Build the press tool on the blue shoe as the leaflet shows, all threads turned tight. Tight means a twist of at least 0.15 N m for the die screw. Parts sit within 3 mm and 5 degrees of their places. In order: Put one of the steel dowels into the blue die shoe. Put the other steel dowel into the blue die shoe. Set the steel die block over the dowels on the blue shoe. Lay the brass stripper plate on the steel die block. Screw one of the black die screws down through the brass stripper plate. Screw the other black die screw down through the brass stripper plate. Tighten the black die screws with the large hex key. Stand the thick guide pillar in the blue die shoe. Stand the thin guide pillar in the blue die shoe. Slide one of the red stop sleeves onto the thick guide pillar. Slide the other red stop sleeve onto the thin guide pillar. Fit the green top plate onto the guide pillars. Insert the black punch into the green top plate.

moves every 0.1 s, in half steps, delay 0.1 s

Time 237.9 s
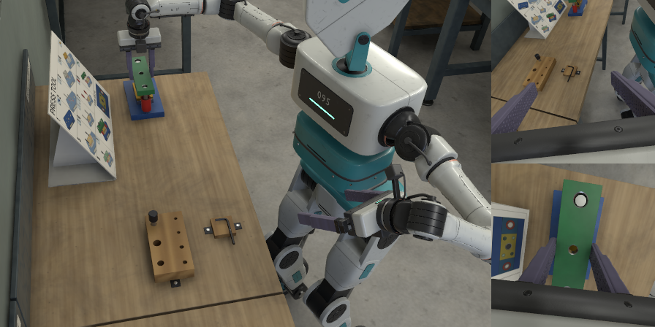C542 R431782658497599511596500527056e503722677 L555728467448557563580508559128e650732445

R503498497
R501500497
R502500499
R502500499
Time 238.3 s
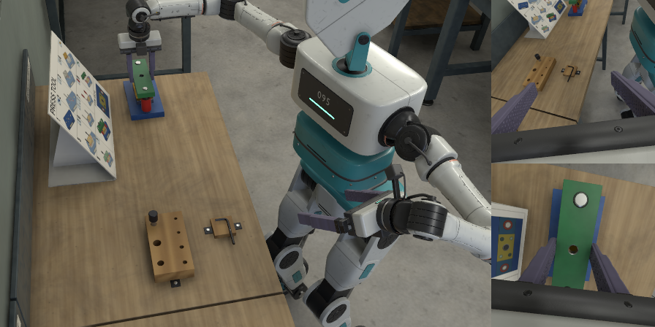C542 R431785658497599511596500527056e503722678 L555728467448557563580508559128e650732445

R502500499
R502500499
R502500499
R502500499
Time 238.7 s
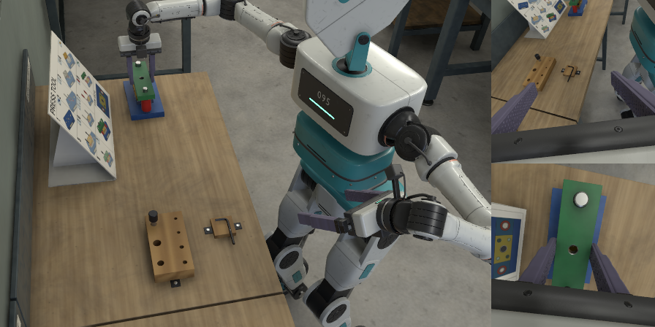C542 R431787658497599511596500527056e503723678 L555728467448557563580508559128e650732445

R502498499
R501498497
R501498497
R502500499
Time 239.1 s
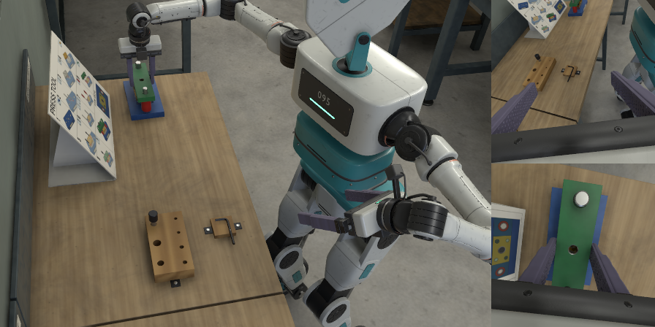C542 R431789658497599511596500527056e503723678 L555728467448557563580508559128e649732445

R502490499
hold
hold
hold
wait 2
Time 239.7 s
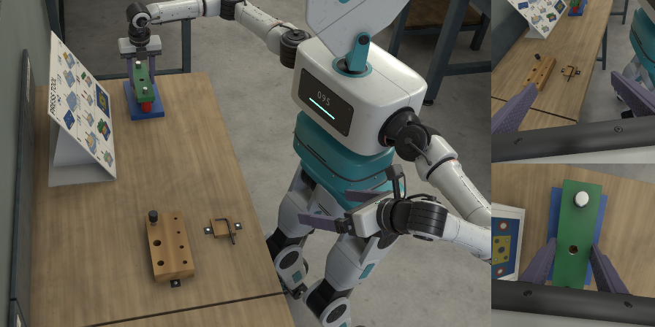C542 R431789658497599511596500527056e503723678 L555728467448557563580508559128e650732445

R502500499500500500512
hold
hold
hold
hold
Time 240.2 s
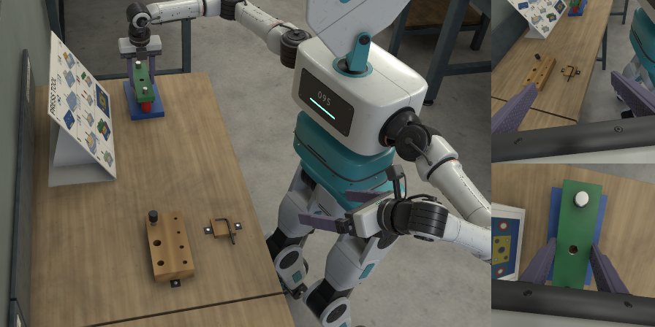C542 R431789658497599511596500527057e503723678 L556728467448557563580508559128e650732445

hold
hold
hold
R500492500
R500480500
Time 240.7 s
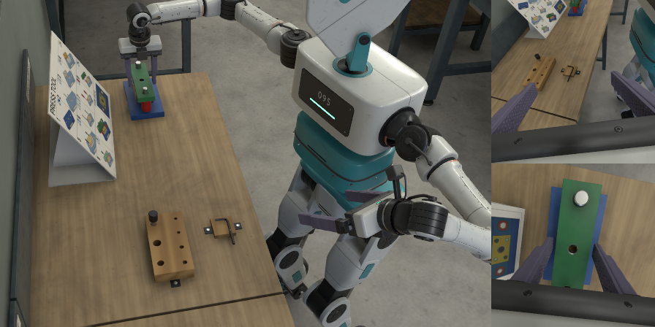C542 R431788658497599511596500527068e503723678 L556728467448557563580508559128e650732445

R501466497
R503458492500498500500
R503456474500494500500
R507460453500488500497
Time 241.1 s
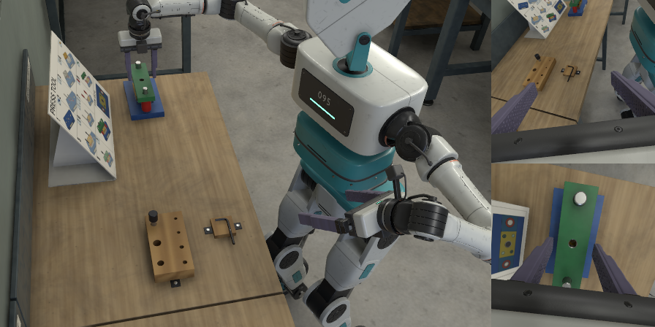C542 R432781656496599511596500528068e503722678 L556728467448557563580508559128e650732445

R511474424499480498500
R516486400497474499500
R519496383497470499500
R520500376497468497500
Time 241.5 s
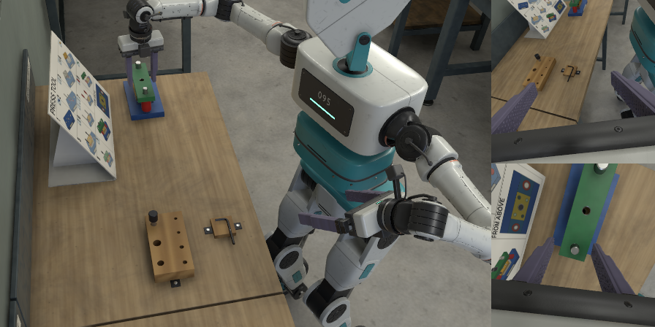C542 R434776638495599510590500543065e499722674 L556728467448557563580508559128e650732445

R521502374497468497500
R521502374497466497496
R522502375497466497500e452500445
R521502374497468497500e453498436
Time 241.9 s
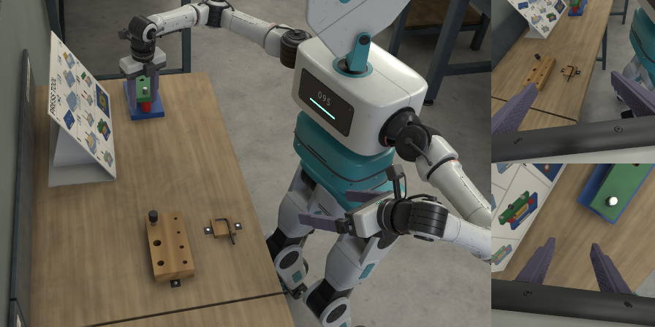C542 R439776610495600507576500565061e490723665 L556728467448557563580508559128e650732445

R521500374497468497500e454498429
R523502373497466497496e457500421
R521502374497466497500e459500416
R522502375497468497500
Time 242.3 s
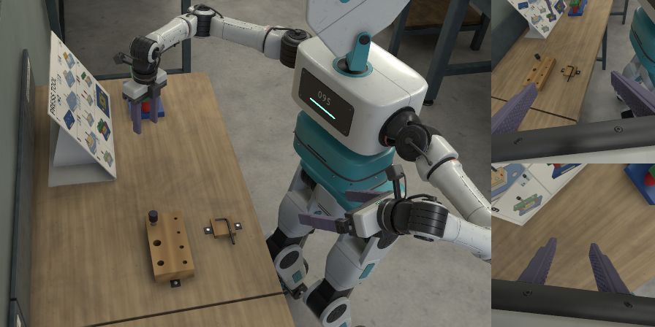C542 R444776582495600504558500582057e480723649 L556728467448557563580508559128e650732445

R522500375497468499500
R521500374497466499497
R521502374498468496500
R521502374498468496500
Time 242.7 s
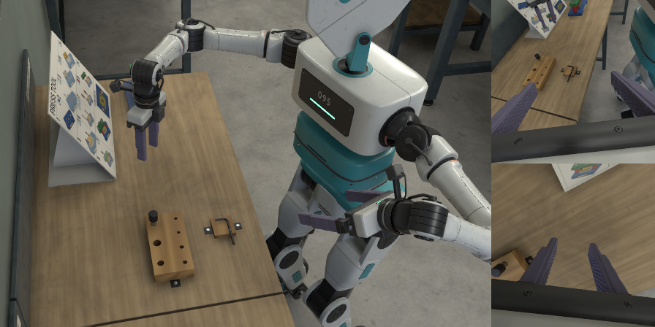C542 R449777555497600502535499594054e473723627 L556728467448557563580508559128e650732445

R521502374497466499500
R522502375497468499497
R519504383497470499500
R516510396497472499500
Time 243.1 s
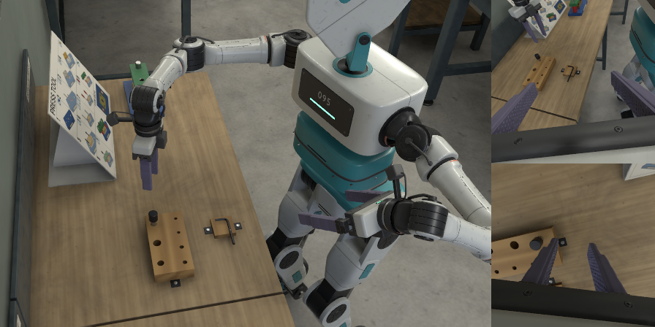C542 R454777527499600501511499599051e474722601 L556728467448557563580508559128e650732445

R513516419498478501500
R510518445498486501500
R503518472498492501500
R499516489
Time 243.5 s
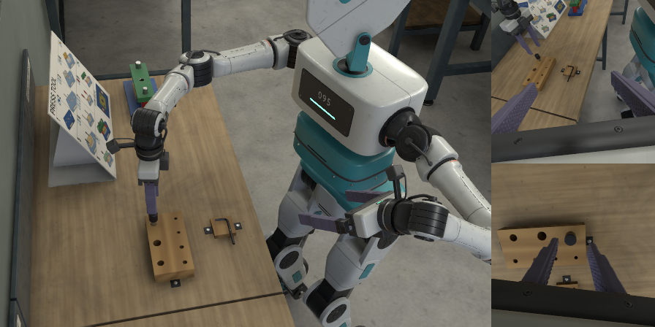C542 R457780512500600500497500600051e480722583 L556728467448557563580508559128e650732445

hold
R497502499500500500500
R498500501
R500500500
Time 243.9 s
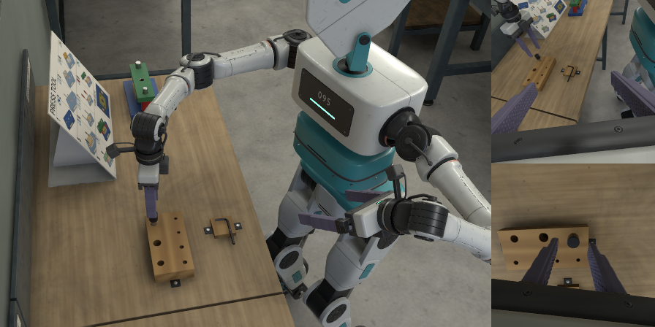C542 R456782511500600500496500600051e481723581 L556728467448557563580508559128e650732445

hold
R500506500
R500512500
R500522500
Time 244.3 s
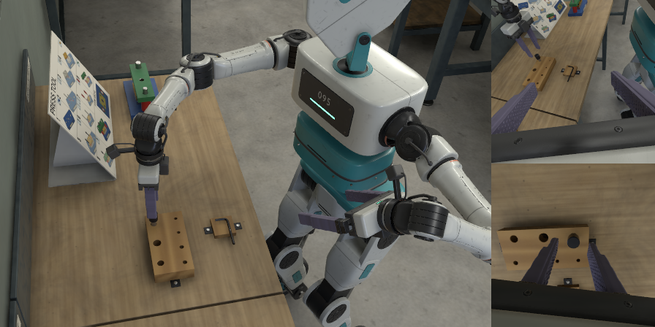C542 R456783511500600500496500600051e481723581 L556728467448557563580508559128e650732445

R500532500
R500536500
R500534500
R500524500
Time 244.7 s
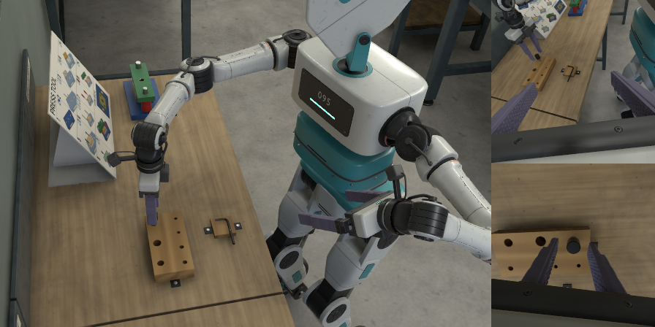C542 R456790511500600500496500600051e481726582 L556728467448557563580508559128e650732445

R500516500
R500508500
hold
hold
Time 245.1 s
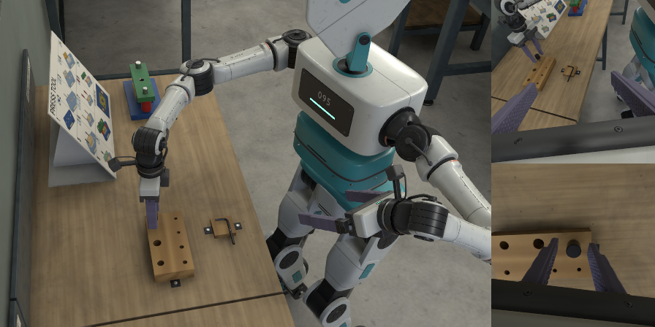C542 R456793511500600500496500600051e481728582 L556728467448557563580508559128e650732445

R500498500500500500460
R500498500500500500460
R500500500500500500460
hold
R500500500500500500460
R500500500500500500477
hold
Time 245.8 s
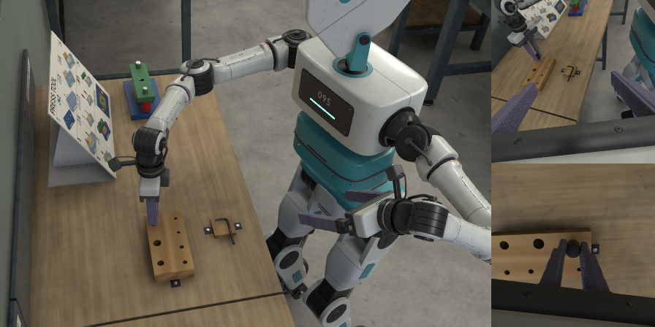C542 R456793511500600500496500600023e481728582 L556728467448557563580508559128e650732445

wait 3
R500492500
R500484500
R500470500
R500458500
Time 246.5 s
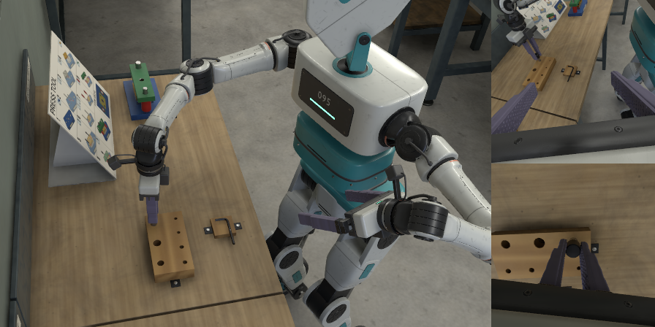C542 R456791511500600500496500600023e481728582 L556728467448557563580508559128e650732445

R500446500
R500442504
R498446519
R494452536500502500500
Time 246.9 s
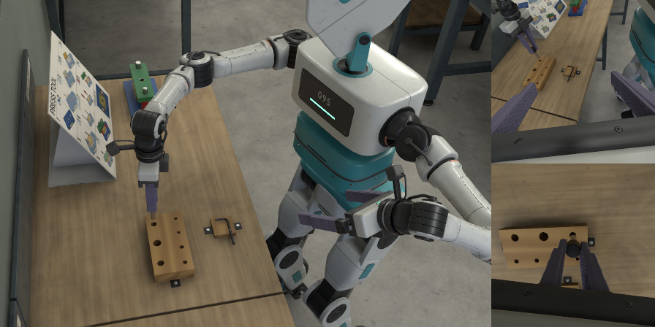C542 R456779512500600500496500600023e480722582 L556728467448557563580508559128e650732445

R489464562
R485474586499502498500
R482482608501504497500
R480488619502504499500
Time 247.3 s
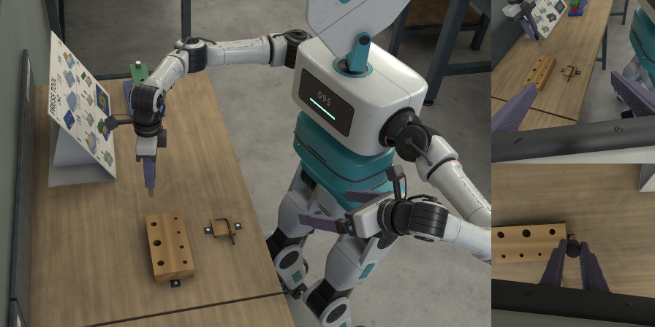C542 R453772527499600499498501600023e475720595 L556728467448557563580508559128e650732445

R480490624502504499500
R481490626501504497500
R480488624501504497500
R478488625502504499500
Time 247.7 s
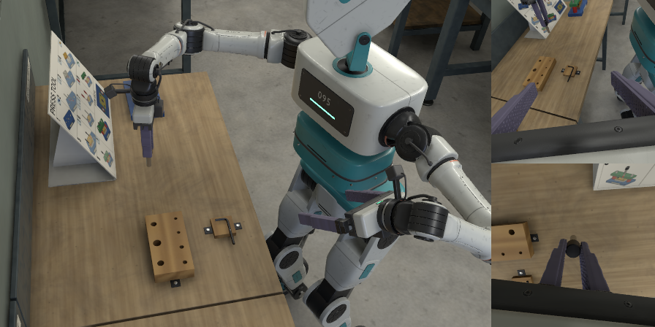C542 R449770554500600499501501600023e473721620 L556728467448557563580508559128e650732445

R478488625502504499500
R480488624500504500500
R480488624500504500500
R480490624502504499500
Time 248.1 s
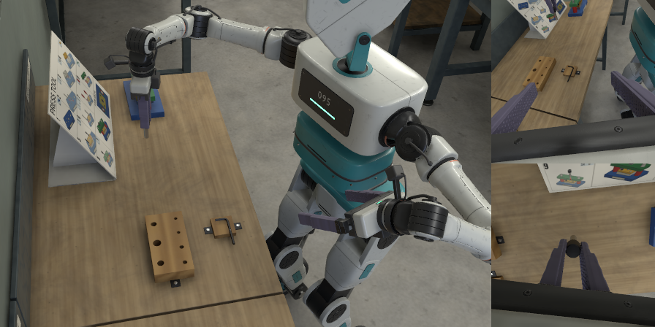C542 R444767582500600499504501600023e478721643 L556728467448557563580508559128e650732445

R479490622502504499500
R478488623
R478488625502504499500
R480488624
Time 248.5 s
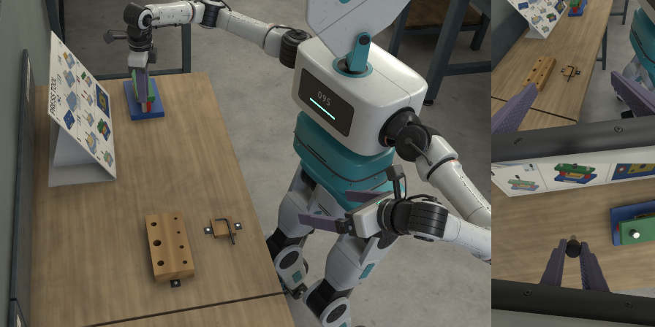C542 R440765609500600500506500600023e486721660 L556728467448557563580508559128e650732445

R479488622501504502500
R479488622501504502500
R479490622502504499500
R480494615502504499500
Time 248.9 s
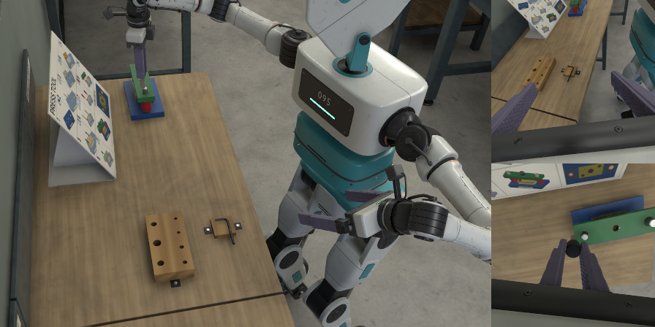C542 R435762636500600500509500600023e495721671 L556728467448557563580508559128e650732445

R483504596501504502500
R486516575
R491524548503502501500
R496530524
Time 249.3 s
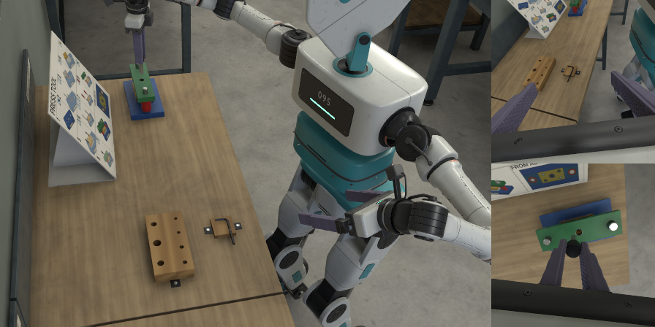C542 R432764656500600500512500599023e500721675 L556728467448557563580508559128e650732445

R498526510
R501518502
R499508498
hold
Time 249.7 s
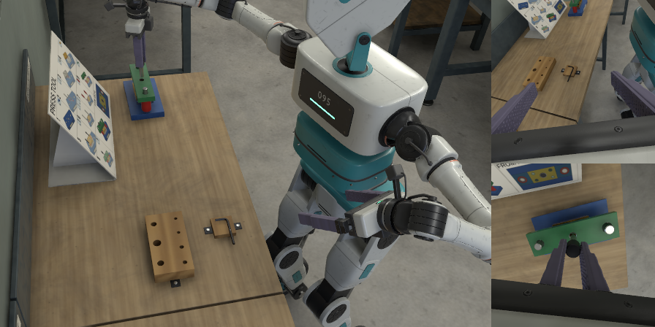C542 R432769658500600500512500599023e502722676 L556728467448557563580508559128e650732445

hold
hold
R502502499
R502506499
R500510500
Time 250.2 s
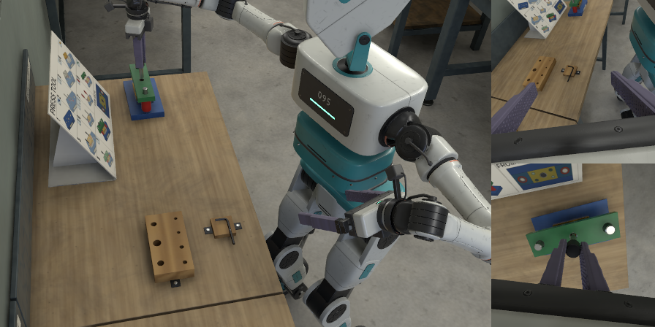C542 R432770657500600500512500599023e502722676 L556728467448557563580508559128e650732445

R500510500
R501510502
R501510502
R500510500
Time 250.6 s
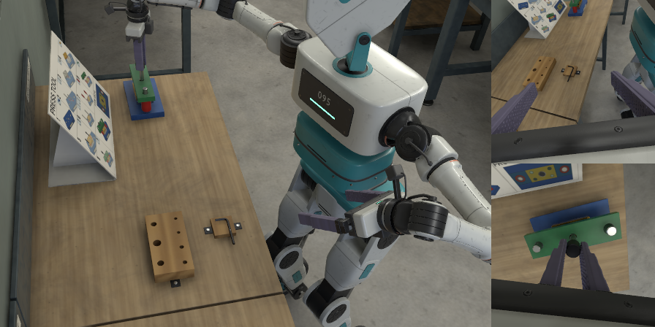C542 R432772658500600500512500599023e502722677 L556728467448557563580508559128e650732445

R500510500
R500512500
R500510500
R500510500
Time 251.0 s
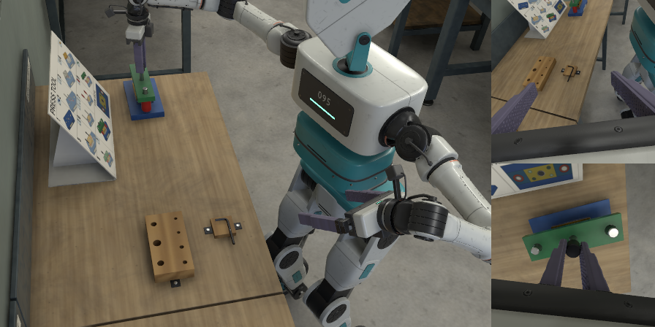C542 R431775658500600500512500599023e503722677 L556728467448557563580508559128e650732445

R500510500
R502510499
R502510499
R500510500
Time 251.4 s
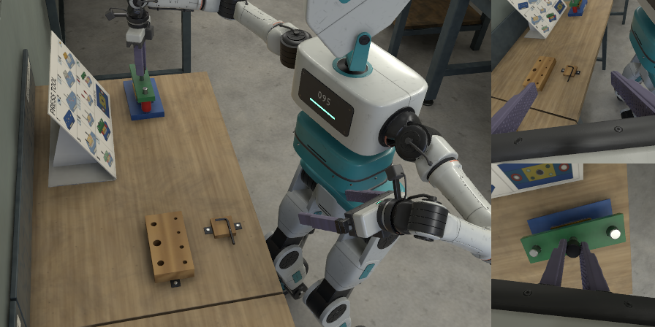C542 R431777658500600500512500599023e503722677 L556728467448557563580508559128e650732445

R500510500
R500510500
R500510500
R500510500
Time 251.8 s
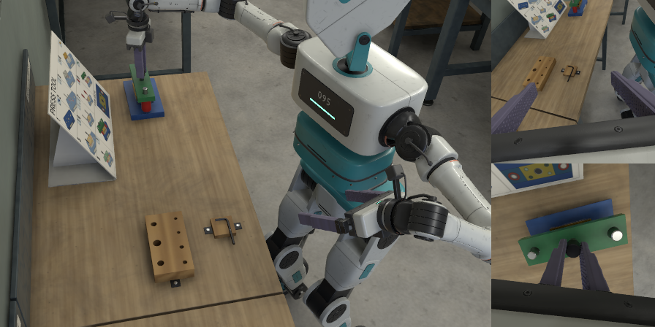C542 R431780658500600500512500599023e503722678 L556728467448557563580508559128e650732445

R502510499
R502510499
R500510500
R500512500
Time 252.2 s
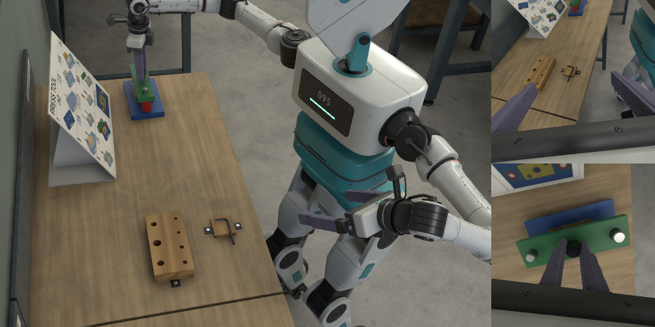C542 R431782658500600501512500599023e504722678 L556728467448557563580508559128e650732445

R500510500
R500508500
R500506500
R500510500
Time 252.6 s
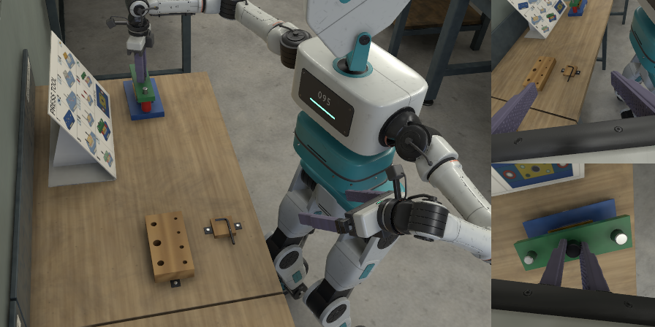C542 R431784658500600500512500599023e504722678 L556728467448557563580508559128e650732445

hold
hold
R498502501500500500500
hold
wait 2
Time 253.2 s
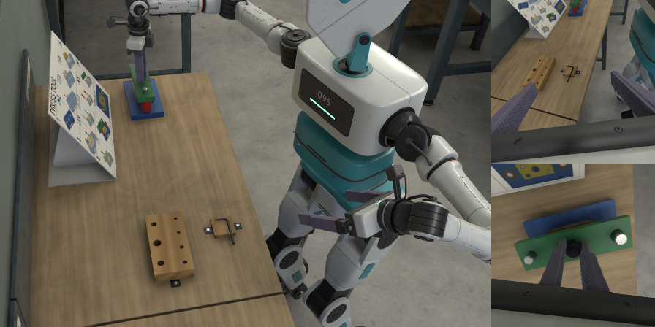C542 R431784658500600500512500599023e504722678 L556728467448557563580508559128e650732445

R500500500500500500500
hold
hold
hold
R500500500500500500513
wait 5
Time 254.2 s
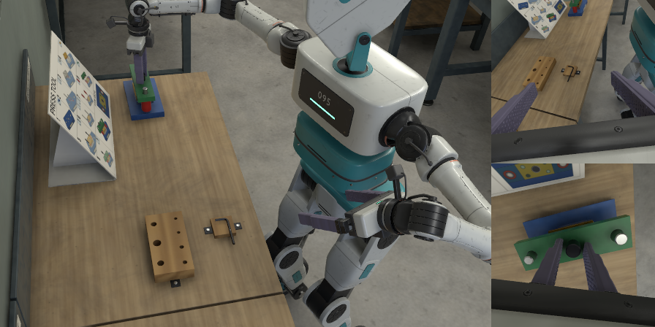C542 R431784658500600500512500599036e504722678 L556728467448557563580508559128e650732445

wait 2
R500498500
R501492502
R503474503
R507458506501504502507
R518450511502510508500
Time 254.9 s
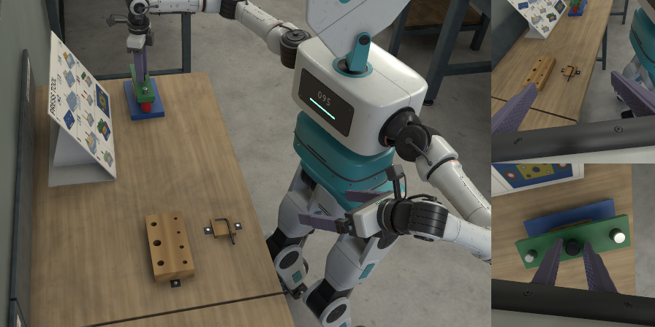C542 R432781658500600500512500599036e504722678 L556728467448557563580508559128e650732445

R532450522501516513518
R552456536504524518500
R565462545506530523513
R575466553509536529500e619496546
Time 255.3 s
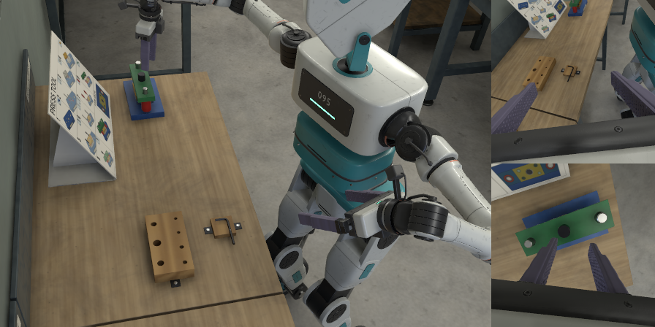C542 R439771663490599503524500597054e515720685 L556728467448557563580508559128e650732445

R579470556511538528510e624498535
R575476551511534524500e609500522
R563478546511528519503
R546484532509520514500
